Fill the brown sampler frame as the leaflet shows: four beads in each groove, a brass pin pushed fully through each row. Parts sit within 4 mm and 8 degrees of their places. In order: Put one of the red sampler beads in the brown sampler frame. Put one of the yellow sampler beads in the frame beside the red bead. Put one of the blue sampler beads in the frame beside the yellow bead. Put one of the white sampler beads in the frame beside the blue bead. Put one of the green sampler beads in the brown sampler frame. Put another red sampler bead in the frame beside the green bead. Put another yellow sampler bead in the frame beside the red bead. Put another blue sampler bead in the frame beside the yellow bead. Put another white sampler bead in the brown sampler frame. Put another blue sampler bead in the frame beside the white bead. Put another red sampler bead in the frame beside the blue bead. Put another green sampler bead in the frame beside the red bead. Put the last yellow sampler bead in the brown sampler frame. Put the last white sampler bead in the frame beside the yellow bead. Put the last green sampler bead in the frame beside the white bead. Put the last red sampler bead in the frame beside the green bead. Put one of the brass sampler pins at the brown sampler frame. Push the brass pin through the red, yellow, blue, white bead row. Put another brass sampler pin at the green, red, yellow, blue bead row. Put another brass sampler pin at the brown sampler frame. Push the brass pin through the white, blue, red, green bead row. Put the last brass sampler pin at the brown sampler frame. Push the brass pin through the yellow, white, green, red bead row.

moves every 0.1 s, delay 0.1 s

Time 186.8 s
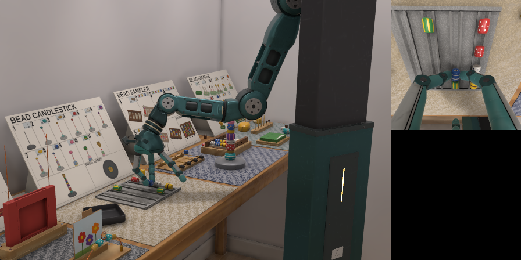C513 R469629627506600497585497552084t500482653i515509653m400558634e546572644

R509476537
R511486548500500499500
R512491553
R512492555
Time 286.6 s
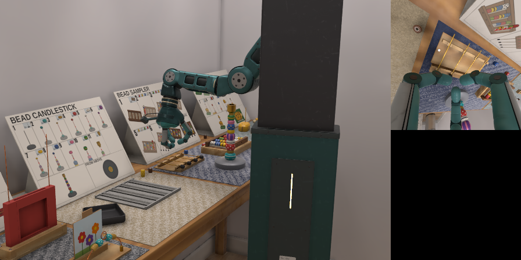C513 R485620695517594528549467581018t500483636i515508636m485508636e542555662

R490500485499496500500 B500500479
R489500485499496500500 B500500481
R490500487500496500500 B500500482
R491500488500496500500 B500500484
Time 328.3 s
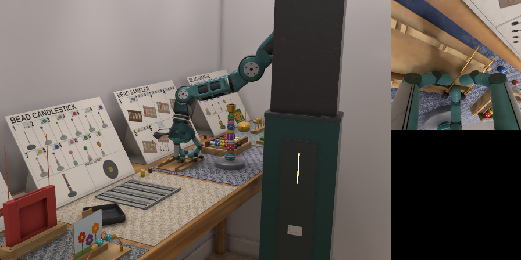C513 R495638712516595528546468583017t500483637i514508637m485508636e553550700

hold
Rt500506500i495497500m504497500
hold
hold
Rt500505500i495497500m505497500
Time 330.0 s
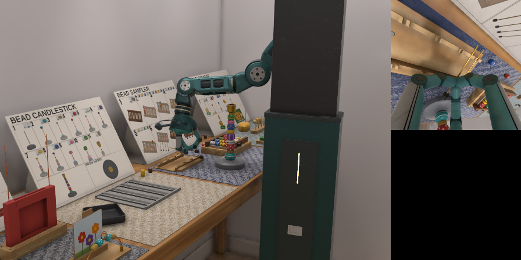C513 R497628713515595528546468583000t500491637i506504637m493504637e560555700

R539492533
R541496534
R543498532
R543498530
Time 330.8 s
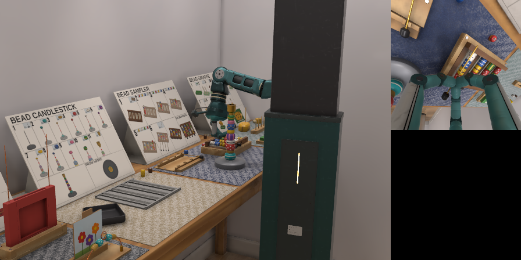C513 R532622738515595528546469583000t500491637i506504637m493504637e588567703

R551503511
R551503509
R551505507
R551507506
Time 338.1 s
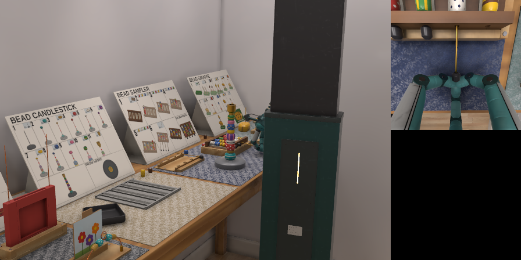C513 R570639744485599508585508552000t500494637i506504637m494503637e608569686

R496496502
R496496501t500512491i486492487m516491486
R496497502t500510493i489493490m513492489
R495498503i488493490
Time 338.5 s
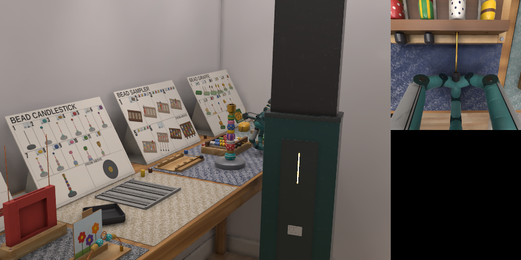C513 R569637745486599508585508552000t500494637i506504637m494503637e608569686

R495499503m514492488
R495499503t500511492i487493489
R495499503m515492487
R495499503
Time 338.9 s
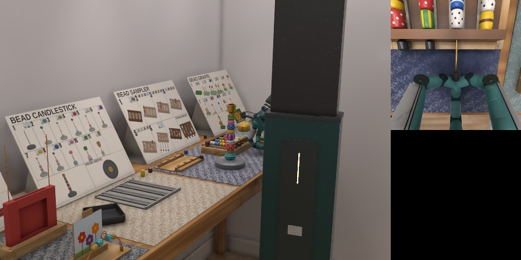C513 R566637746486599508585508552000t500494637i506504637m494503638e608570688

R495499502t500512491i486492488m516491486
R495500502
R495500503i486492487
R495500503t500513490i485491486m517490484
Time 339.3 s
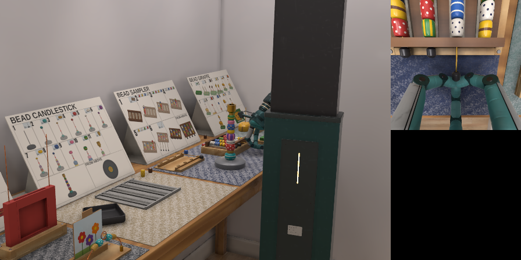C513 R564636748486599508585508552000t500494637i506504637m494503638e607570690

R495499503t500514489i483490484m519489482
R495499503t500515487i482489482m520488480
R495499503
R495500502
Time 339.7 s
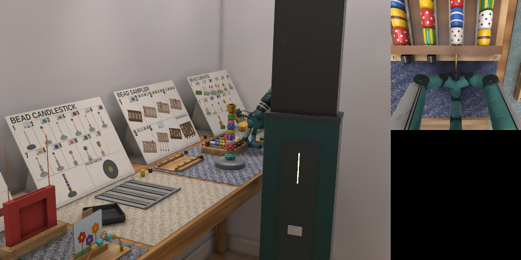C513 R562636749486599508585508552000t500494637i506504637m494503637e607570691

R495500502i481489482
R495499503
R495499503
R495499503
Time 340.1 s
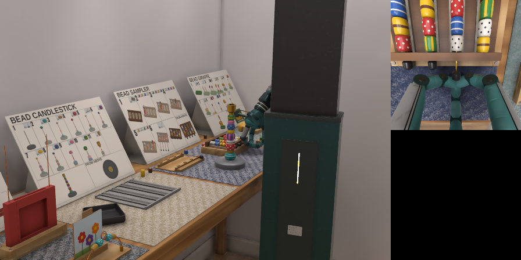C513 R560636750486599508585508552000t500494637i506504637m494503637e606570693

R495499503
R495498503t500514488i483490483m519489481
R496498502t500511492i487492488m515491487
R496498502
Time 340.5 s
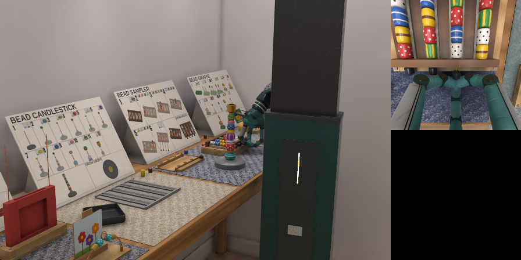C513 R558635751486599508585508552000t500494637i506504637m494503637e605569695

R495498502t500513490i484491486m517490484
R496498502t500514489i483490484m519489482
R497499502t500516487i481489482m520488480
hold
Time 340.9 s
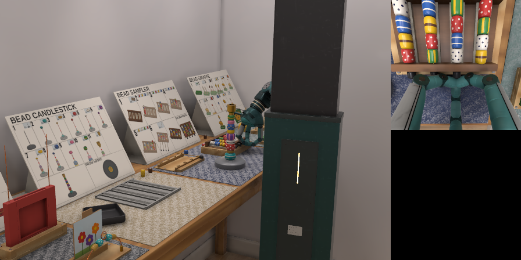C513 R556635752486599508585508552000t500494637i506504637m494503637e605569696

Rt500515488i482490483m520489481
Rt500510492i487493488m515492487
Rt500506495i492496493m509495492
Rt500503497i496498496m505497495
R504498498t500500497i499499497m502499496
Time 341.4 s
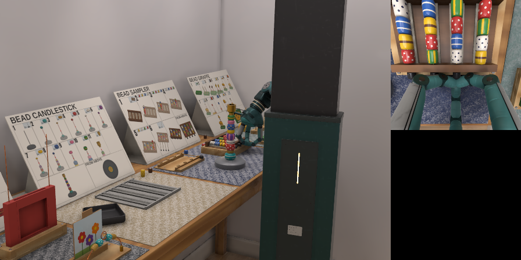C513 R556635752485599508585508552000t500494637i506504637m494503637e605569696

R509495495t500494499i505503499m496502498
R508489496t500488500i509505500m491505499
R501483498t500489501i509505501m490506500
R488480496501497497500m493504501
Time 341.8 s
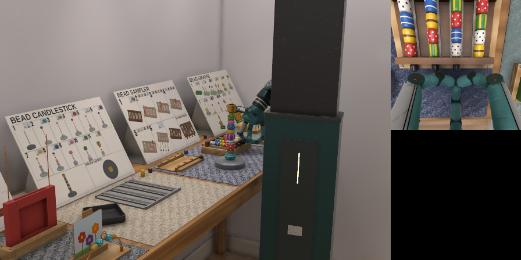C513 R558631751485599509585508552011t500485636i512507636m489506636e606570694

R473480493503492493500t500498500
R462486487504490492500
R456494480505489492500t500501500i499500500
R454499476504489491500m501500500
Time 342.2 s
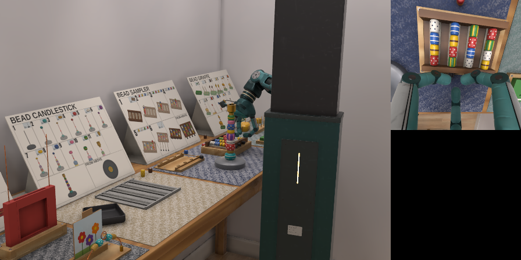C513 R546624747494599512579497561021t500481636i516509636m484509636e603569697

R454499476504489492500
R454499477504489492500t500501500
R454500476504489492500t500501500
R454500476504490492500
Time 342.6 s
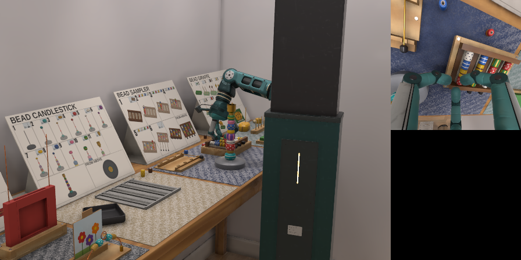C513 R526624737505598519566483573019t500482636i515509636m485509636e592568702

R454500476504490492500
R455502477504489492500i499500500
R456504478504489493500m501500500
R467512483502493496500
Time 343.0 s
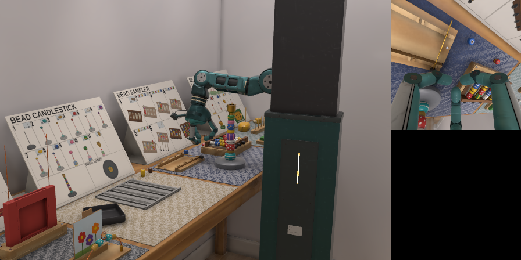C513 R504625726515595528549468581018t500483636i515509636m485509636e567559704

R482520491500497499500
R494519497
R499512499
R501506500
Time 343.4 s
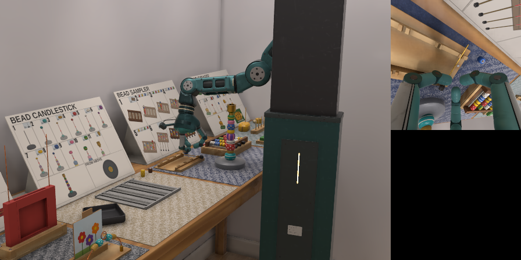C513 R499632723516594529546467582018t500483637i515509636m485508636e560554704

hold
R500500500500500500500
R500500500
hold
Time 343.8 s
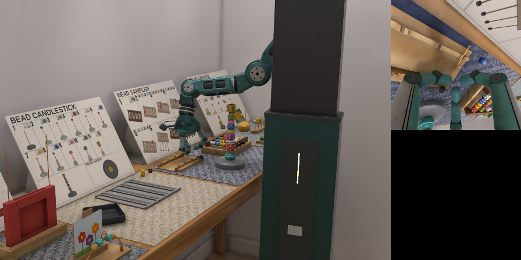C513 R499633723516595529546468582018t500483637i515508636m485508636e560554704

hold
R502504498
R504509495
R504511496
R502510499
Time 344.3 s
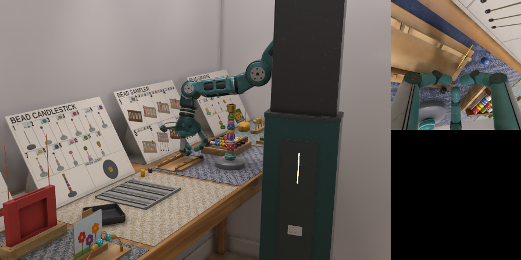C513 R500635722516595528546468582018t500483637i515508636m485508636e560555704

R500506501
R500504501
hold
hold
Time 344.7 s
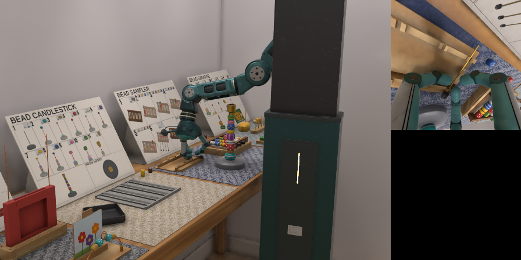C513 R501638722516595529546467582018t500483637i515508636m485508636e559554704

hold
Rt500505500i496498500m504498500
hold
Rt500505500i496498500m504498500
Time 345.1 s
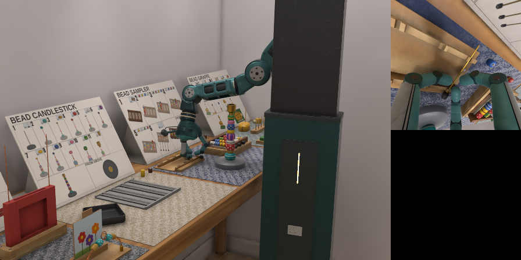C513 R501638722516595528546468582014t500485637i513508636m487508636e559554704

Rt500505500i496498500m504498500
Rt500504500i496498500m504498500
Rt500505500i496498500m504498500
Rt500502500i496497500m504497500
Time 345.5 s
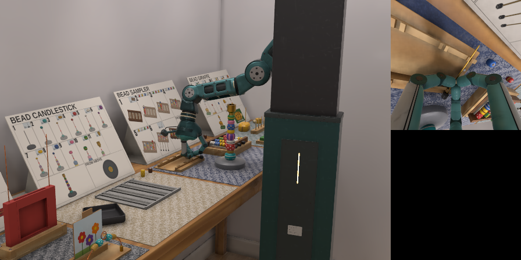C513 R501638722516595528546468582004t500490637i509505637m491505637e559554704

Rt500500499i495497499m500500499
Rt500502498i497499497m503498497
Rt500504497i495497495m505497495
R500494500t500505497i495497495m507496495
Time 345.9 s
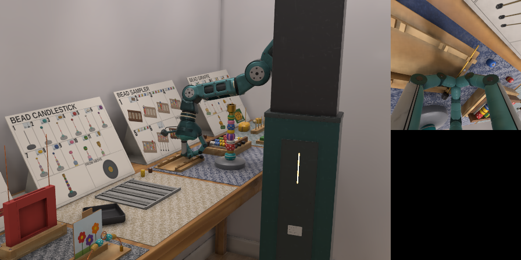C513 R501638722516595528546468582001t500491636i507504637m492505637e559554704

R500484500t500505497
R505474503
R513469507i494496495m507496495
R524473513t500506496i493496494m507496494
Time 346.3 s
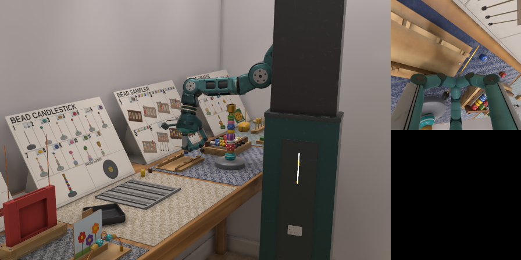C513 R502630723515595528546468583001t500491636i507504637m492504637e563556703

R535484519m508495494
R542492523t500507496i492495493m509495493
R545496525
R545497524
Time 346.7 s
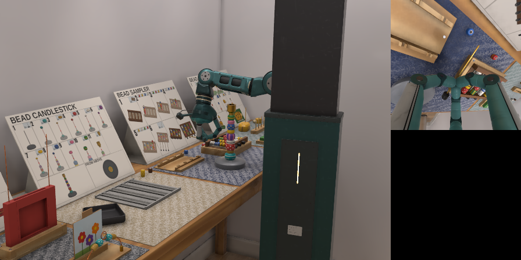C513 R517623731515595528546468583000t500491636i507504637m492504637e576563704

R545498522
R546499520
R547501519
R547501518
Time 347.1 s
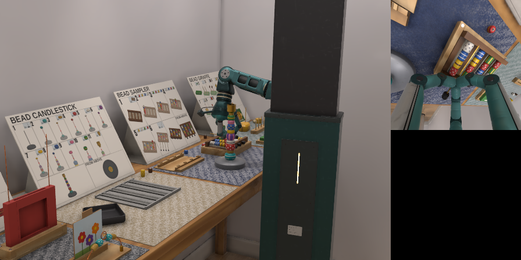C513 R540622741515595528546468583000t500491636i507504637m492504637e593568701

R547502517
R547503516
R547503516
R547504516
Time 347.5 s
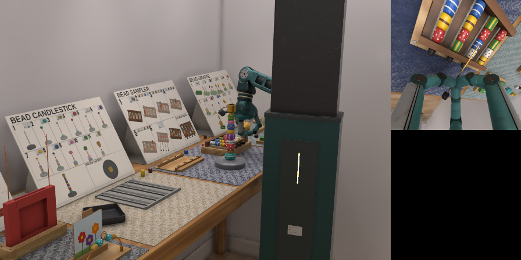C513 R558623747515595528546468583000t500491636i507504637m492504637e601569698

R547507515
R537513512
R519520508
R504521505
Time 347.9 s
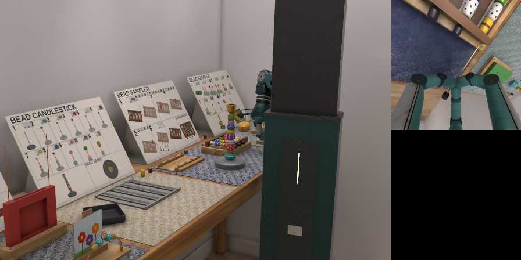C513 R575628753514595528547468583000t500491636i507504637m492504637e606570693

R498514504
R497506502
hold
hold
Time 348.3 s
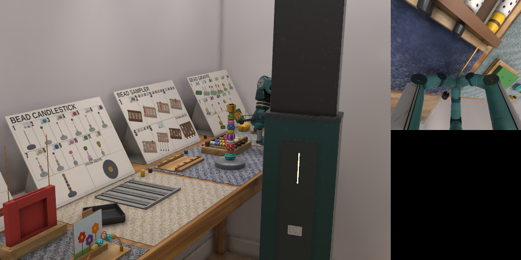C513 R575633754515595528546468583000t500491636i507504637m492504637e605570694

hold
hold
hold
R500501500
R499502501
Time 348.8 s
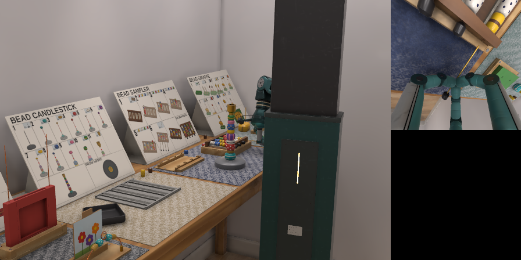C513 R575633754515595529546468582000t500491636i507504637m492504637e605570694

R498502503
R497501503
R496500503
R495500503
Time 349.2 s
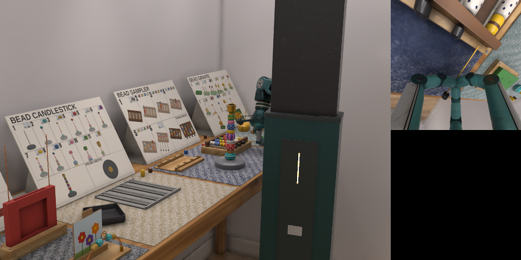C513 R574633755515595528546468583000t500491636i507504637m492504637e605569695

R496500503
R496500502
R496500502
R495500502
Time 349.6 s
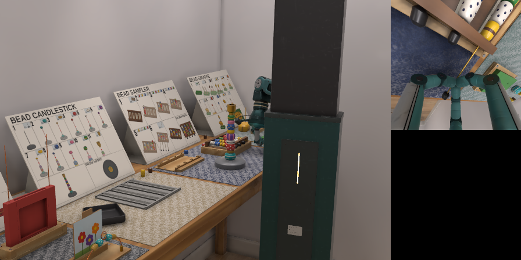C513 R572634756515595528546468582000t500491636i507504637m492504637e604569697

R495500503
R495500503
R495500503
R495500503
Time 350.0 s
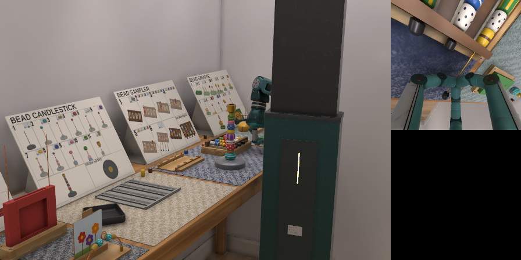C513 R570633757515595529546468582000t500491636i507504637m492504637e603569698

R495500503
R495500503
R495500503
R495500503
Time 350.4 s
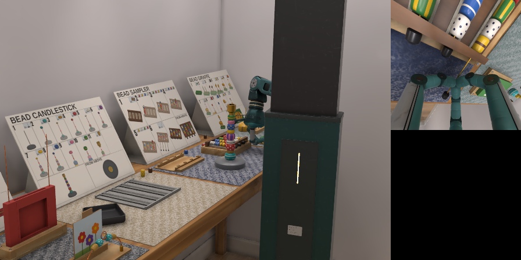C513 R568634759515595528546468582000t500491636i507504637m493504637e601569700

R495500502
R495500502
R495500503
R495500503
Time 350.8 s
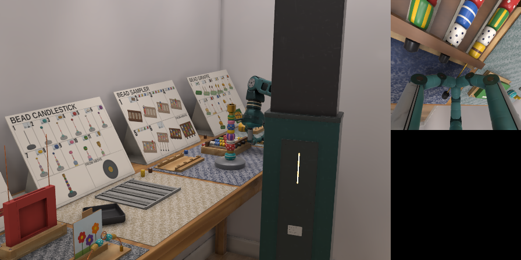C513 R566634760515595528546468583000t500491636i507504637m493504637e600569702

R495500503
R496500502
R498500501
hold
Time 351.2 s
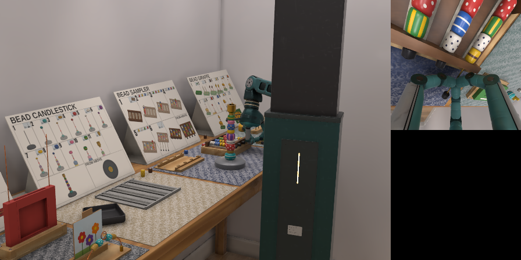C513 R564633761515595528546468582000t500491636i507504637m493504637e599568704

hold
Rm508495493
Rt500503497i496498495m504498495
Rt500496499i503502498m497502498
Rt500492501i507504500m493504500
Rt500491501i508505501m492505501
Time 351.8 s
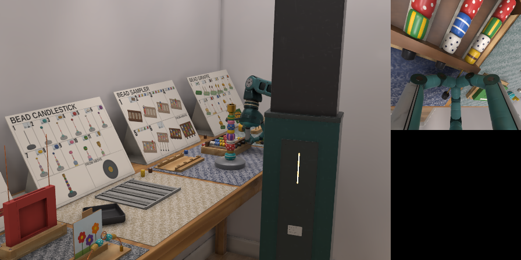C513 R564633761515595528546468582001t500491635i507504636m492504636e599568704

Rt500494501
Rt500498500i506503502m497501500
hold
R499499500i504502501
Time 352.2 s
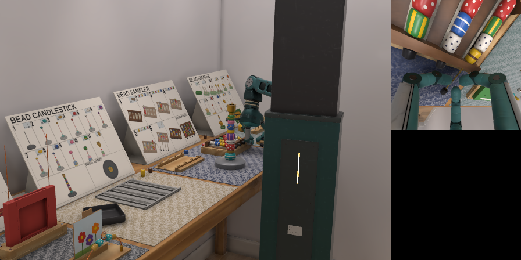C513 R564633761515595529546468582018t500483636i514508636m485509636e599568704

R499496499i503502501
R500492498i500500501
R503489498i498499500
R505489499
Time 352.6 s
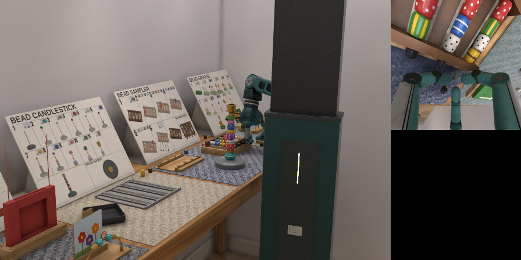C513 R564631761515595529546468582020t500483636i517510637m485509636e599568703

R504493500
hold
hold
R501500499500501500500i499499500
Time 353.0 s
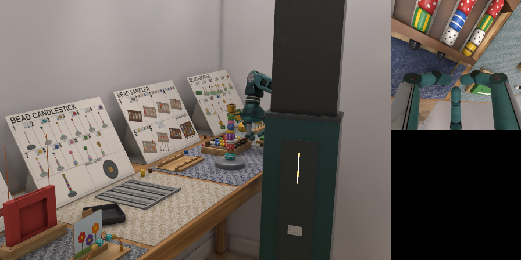C513 R565628760515595528546468583018t500483636i515509637m485509636e600569703

R507501493498506504500t500505500i495497500m504498500
R516502487496511508500
R523503485495512510500t500505500i495497499m504498500
R525506486495512511500t500504500i495497499m504498500
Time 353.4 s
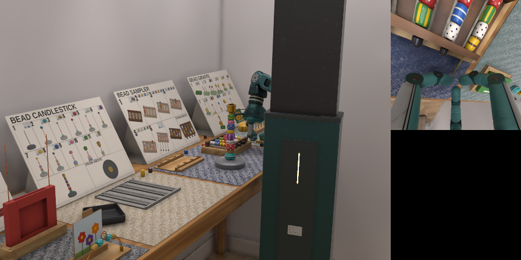C513 R568629757512596524555473579012t500486637i512507637m487507636e603569699

R521512489495513511500t500504500i495497500m504498500
R515517493494513510500t500505500m504498500
R507519497494513510500t500505500i496498500m504498500
R502519500495513510500t500505500m504498500
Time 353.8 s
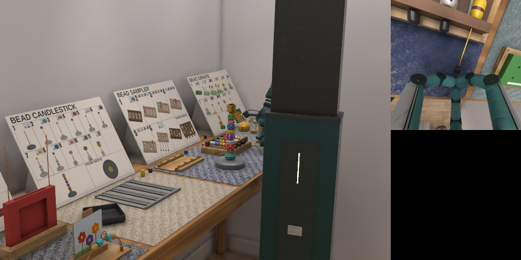C513 R577634752499599515572490568002t500491637i507504637m491505636e607570692

R498512503495513510500t500502499i498499498m502499499
R495504504495512509500t500504497i495497496m504498497
R495500503497507506500
hold
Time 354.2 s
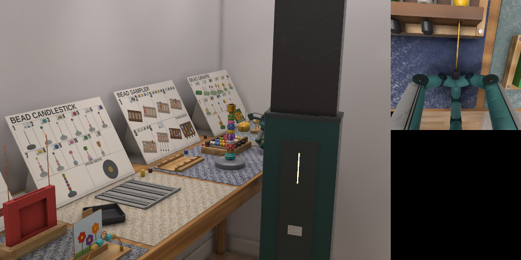C513 R576639753487599509584507553000t500492638i507504638m493504637e607570693

Ri495497497
Rt500508494i489494491m510494492
Rt500513490i483490485m516491486
Rt500515487i480489481m519489482
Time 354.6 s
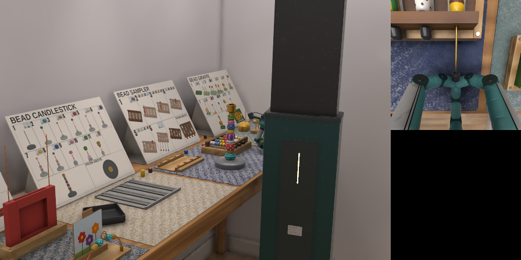C513 R575639753485599508585509552000t500493637i505503637m493504636e607570693

hold
R499499500t500514488
R498497501
R497496502
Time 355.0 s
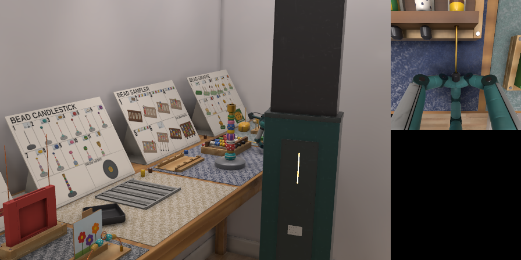C513 R575639753485599508585509552000t500494636i505503636m493504636e607570693

R496496502
R496497502
R496498502
R495499503
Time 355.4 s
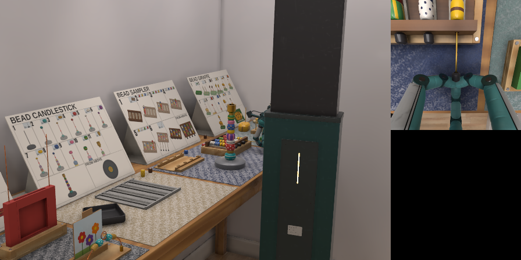C513 R573637754485599508585509552000t500494636i505503637m493504636e606570694

R495499503
R495499502
R495499502
R495499503
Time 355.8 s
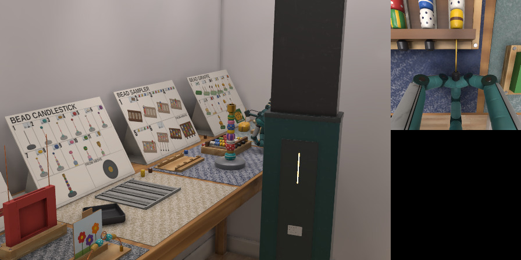C513 R571637755485599508585509552000t500494636i505503637m493504636e606569695

R495499503
R495499503
R495500503
R495500503
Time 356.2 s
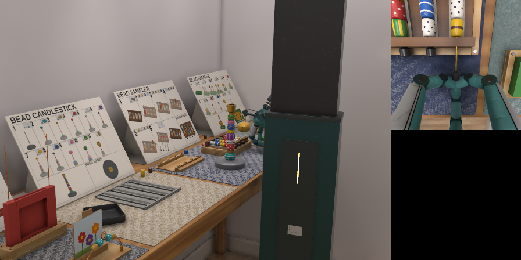C513 R569636756485599508585509552000t500494636i505503637m493504636e606569697

R495499502
R495499502
R495499503
R495500503
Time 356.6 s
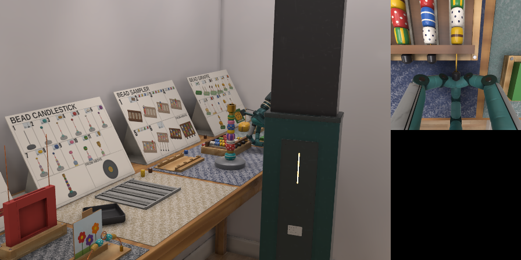C513 R567636757485599508585509552000t500494636i505503637m493504636e605569698

R495500503
R495499503
R495499503i481489481
R495499502t500510491i485492486m514492487
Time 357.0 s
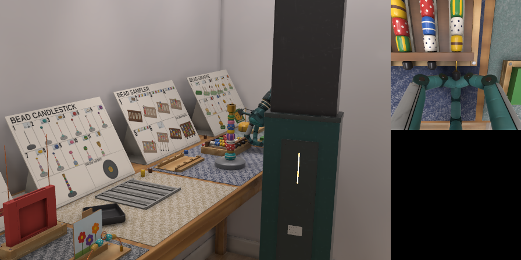C513 R565636759485599508585509552000t500494636i505503637m494504636e605569700

R495498502t500506494i490495491m509495492
R495498503t500501497i496498496m504498496
R496498503t500500498i499499498m501499498
R496498503t500500499m501499499
